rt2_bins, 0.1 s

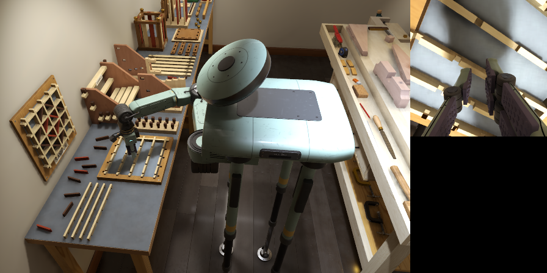R 599 -162 70, 0 0 -100, 52 -85 1, 18. Base. Camera 128 834 1133, 8 -73 -68, -99 -11 -1

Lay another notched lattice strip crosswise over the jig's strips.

0 133 149 128 127 128 147 217 128 128 128
